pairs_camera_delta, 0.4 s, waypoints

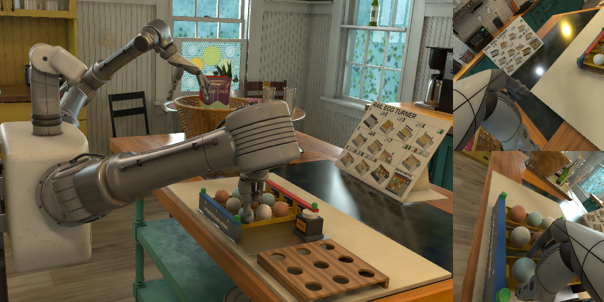R 51 160 1265, -4 96 26, 6 -26 96, 32, tips 13 17 134, 16 83 136, 7 47 77, -11 43 69. L -129 -180 1624, -4 96 26, -99 -1 -12, 104, tips 9 10 133, 25 -112 135, 6 -113 135, -11 -113 131. Base. Camera 561, 4 -96 -27

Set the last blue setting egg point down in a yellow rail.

R: position x=+0 y=-4 z=-1 rotation rx=+0.1 ry=+0.0 rz=+0.0 grip=-1 thumb thumb_x=+0 thumb_y=+1 thumb_z=+0 index index_x=+0 index_y=+0 index_z=+0 middle middle_x=+0 middle_y=+0 middle_z=+4 ring ring_x=+0 ring_y=+0 ring_z=+2 | L: position x=+0 y=+0 z=+0 | base forward=+0 left=+0 turn_left=+0.0
